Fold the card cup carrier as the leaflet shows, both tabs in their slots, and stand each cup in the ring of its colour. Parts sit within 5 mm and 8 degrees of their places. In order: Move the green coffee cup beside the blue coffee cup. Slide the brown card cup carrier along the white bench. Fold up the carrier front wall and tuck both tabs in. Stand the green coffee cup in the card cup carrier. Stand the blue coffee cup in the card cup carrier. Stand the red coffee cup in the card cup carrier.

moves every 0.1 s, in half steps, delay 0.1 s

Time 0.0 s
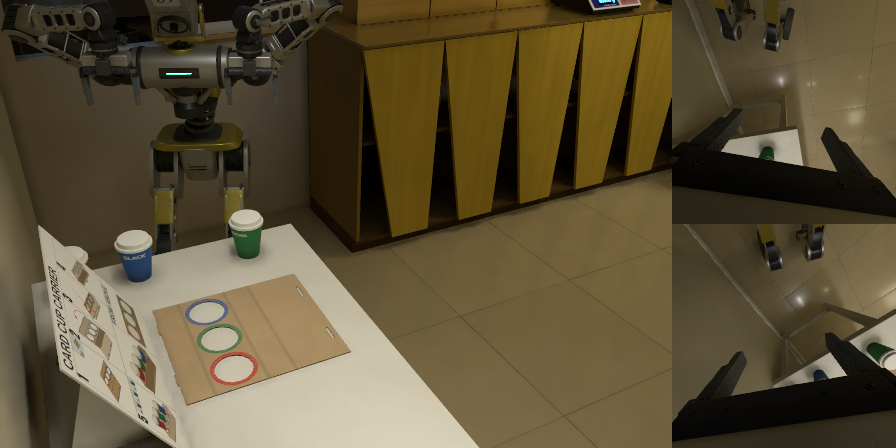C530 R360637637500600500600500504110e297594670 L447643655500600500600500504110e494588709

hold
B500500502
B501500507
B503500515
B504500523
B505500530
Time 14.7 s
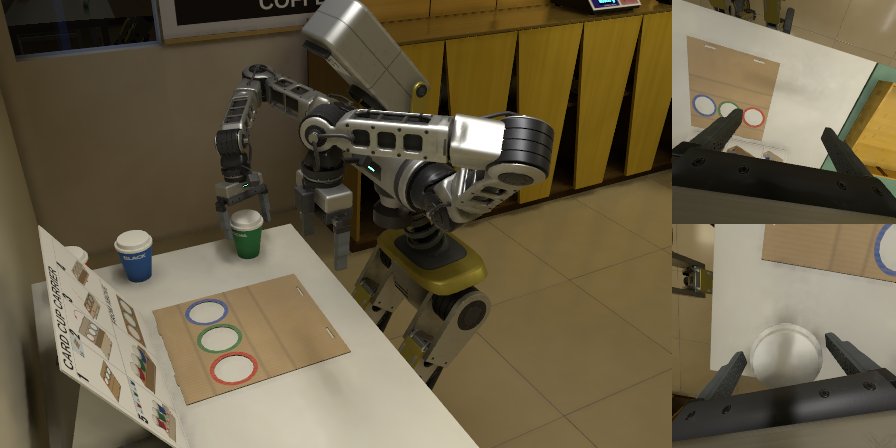C530 R450695578514598486433499425109e452629656 L498643472500600500547500412110e567588453

R500500500500500500500
hold
hold
R500500500500500500496
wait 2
R496478495
R490456482500504500500
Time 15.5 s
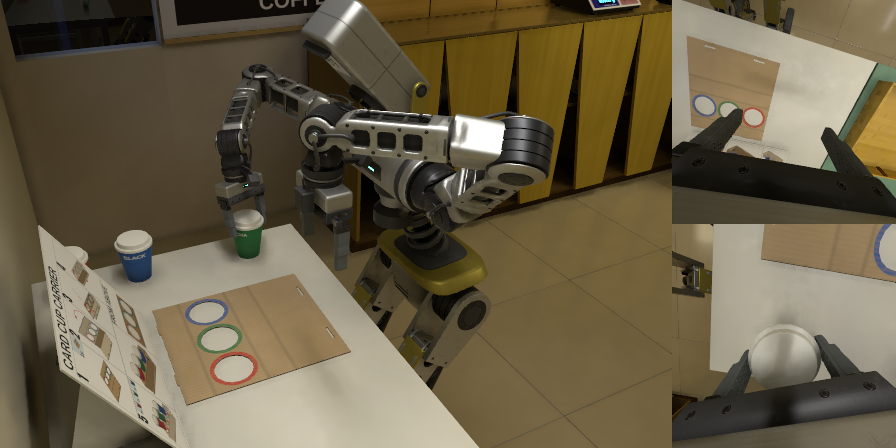C530 R450695578514598486433499425083e451628656 L498643472500600500547500412110e567588453

R466460450501518502500
R443476420503534501500e451458424
R431490403503550501500e448458403
R429496402503562503500e456466401
R427500409501568502500e467474408
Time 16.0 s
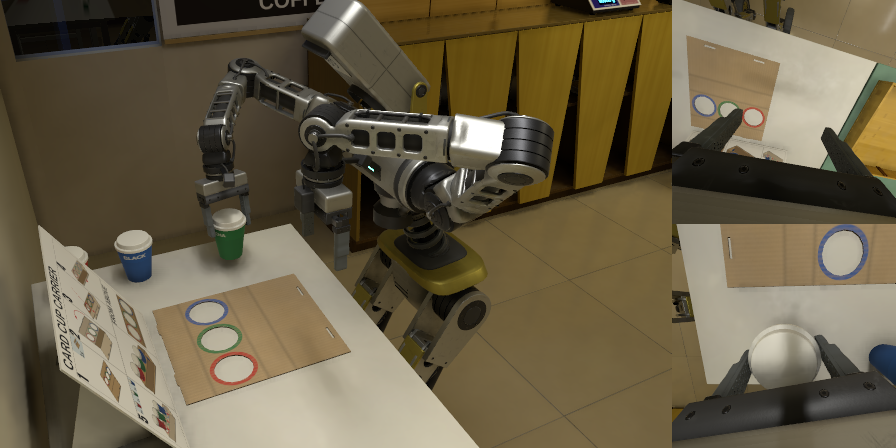C530 R437688559509598485414500448083e440619635 L498643472500600500547500412110e567588453

R422500414499568503500e474484416
R414500421499568503500e479494420
R405500426497568503500e484498421
R397502432494564502500e486506422
R392504437494554502500e488518420
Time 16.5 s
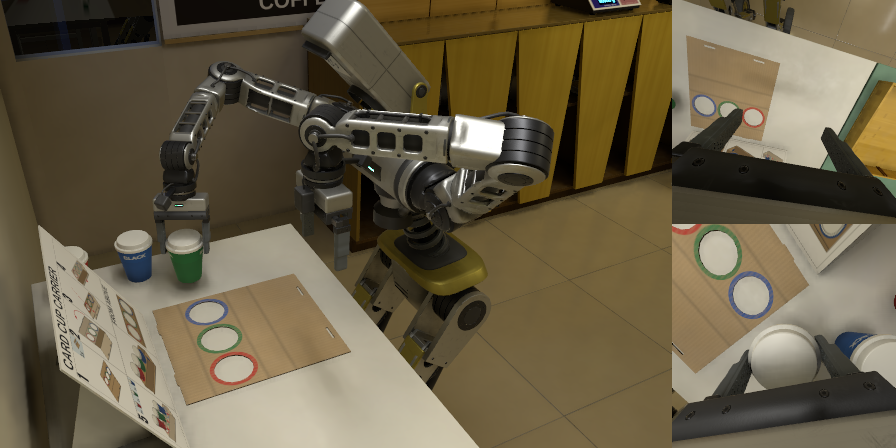C530 R414688537497598483400499509083e435617612 L498643472500600500547500412110e567588453

R407514449496532501500e492524427
R429522465499512503500e495530441
R458528482e497526465
R484528495501500502522
R494518502
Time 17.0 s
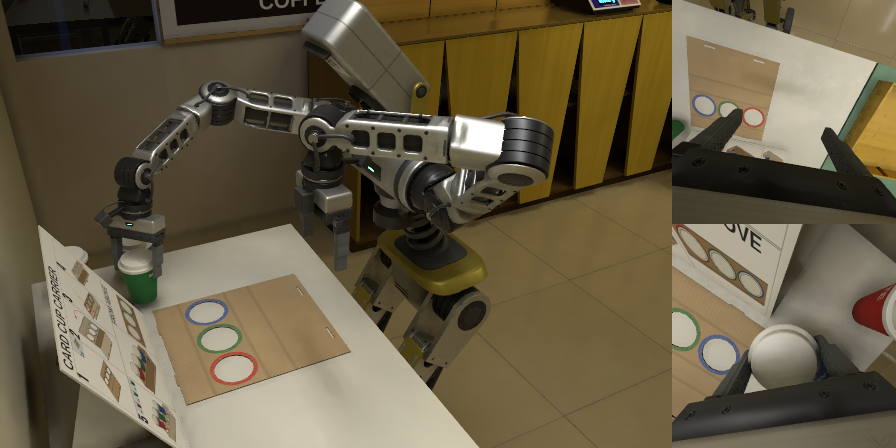C530 R396694527493598482404499529083e433624598 L498643472500600500547500412110e567588453

hold
hold
hold
hold
R500476500500500500505
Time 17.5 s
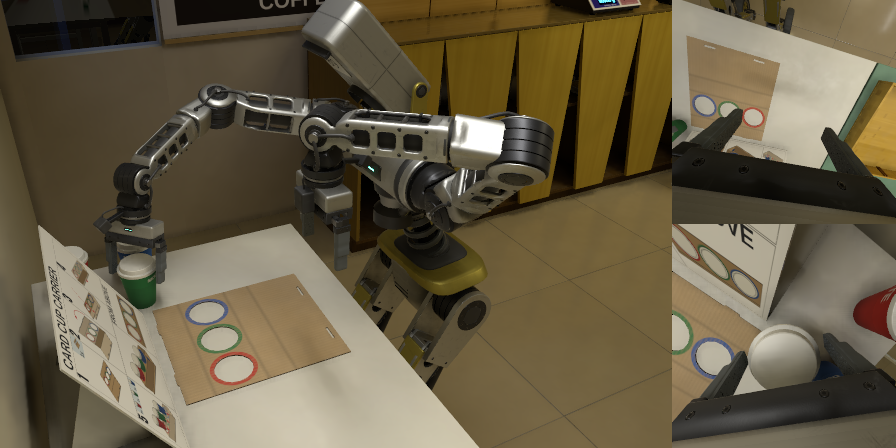C530 R395695527493598482404498529105e433624598 L498643472500600500547500412110e567588453

R502448499
R506418498
R516408492500504500500
R551436476501520497500
R588480462504536494460
